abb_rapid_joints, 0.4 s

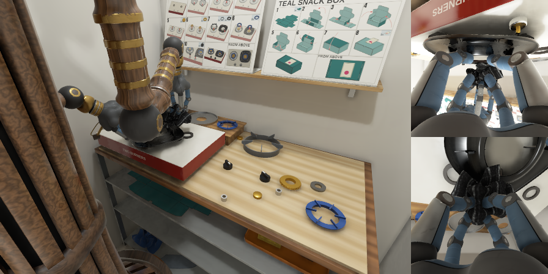R joints -1 -3 1 120 5 -107 -34, 537 -218 1016, 17 8 -98, 80 58 18, 16, tips 0 -20 176, 18 -1 175, -4 15 174, -22 -4 177. L joints 0 -31 -21 119 24 -49 -91, 417 -81 973, 50 -61 -62, 27 78 -56, 44, tips 0 34 181, 34 4 181, 0 -30 179, -29 0 179. Torso joints 615. Base. Camera -374 -473 1362, 88 11 -47, 12 -99 -1
T_ROB_R: MoveAbsJ [-1.0,-2.6,0.7,119.6,4.5,-107.0,-33.7], vmax, fine, tool0;
T_ROB_R: g_MoveTo 16.2;
T_ROB_R: Set_thumb [0.0,-20.4,175.8];
T_ROB_R: Set_index [18.2,-1.0,174.8];
T_ROB_R: Set_middle [-3.8,15.3,174.3];
T_ROB_R: Set_ring [-21.5,-3.8,177.2];
T_ROB_L: MoveAbsJ [0.4,-30.6,-20.9,119.1,24.4,-48.8,-91.2], vmax, fine, tool0;
T_ROB_L: g_MoveTo 44.4;
T_ROB_L: Set_thumb [0.0,34.5,181.0];
T_ROB_L: Set_index [34.1,4.2,180.9];
T_ROB_L: Set_middle [-0.1,-29.6,178.9];
T_ROB_L: Set_ring [-29.4,-0.2,179.0];
Set_torso [614.9];
Set_base [0.0,0.0,0.0];

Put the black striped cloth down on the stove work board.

T_ROB_R: MoveAbsJ [5.2,-6.9,8.1,123.7,7.7,-105.3,-45.1], vmax, fine, tool0;
T_ROB_R: g_MoveTo 1.5;
T_ROB_R: Set_thumb [0.0,11.9,151.3];
T_ROB_R: Set_index [-24.7,0.4,137.1];
T_ROB_R: Set_middle [-0.1,-27.0,137.1];
T_ROB_R: Set_ring [26.3,-0.1,135.7];
T_ROB_L: MoveAbsJ [-0.4,-33.6,-18.4,124.8,23.8,-52.8,-90.7], vmax, fine, tool0;
T_ROB_L: g_MoveTo 54.9;
T_ROB_L: Set_thumb [0.0,39.2,179.1];
T_ROB_L: Set_index [40.3,0.7,178.9];
T_ROB_L: Set_middle [-0.1,-38.6,178.9];
T_ROB_L: Set_ring [-38.5,-0.2,179.0];
Set_base [0.0,0.1,0.0];
